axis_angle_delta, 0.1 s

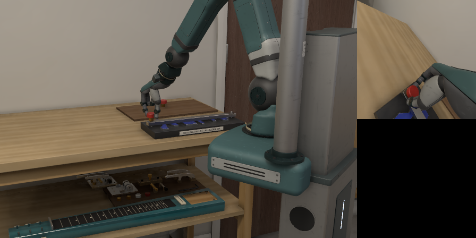R 523 -66 71, 0 0 -100, 98 -17 0, 16, tips 12 23 125, 16 65 125, 6 44 69. Base. Camera -416 1090 454, 56 -79 -26, -81 -58 1

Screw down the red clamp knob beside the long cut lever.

position: 0.0 0.0 0.1; rotation: 0.57 0.67 -0.48 0.1; gripper: 1.6; thumb: 0.5 -0.1 0.0; index: -0.2 0.2 0.0; middle: 0.0 0.0 -0.1
base: 0.0 0.0 0.0
